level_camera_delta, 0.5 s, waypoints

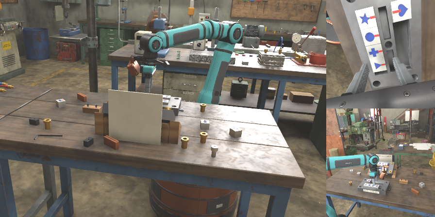R -48 434 1378, -1 100 0, -13 0 -99, 52. Base. Camera 524, 2 36 93, 100 -5 0

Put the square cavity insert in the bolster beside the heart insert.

R665497364500471500500 B500500500
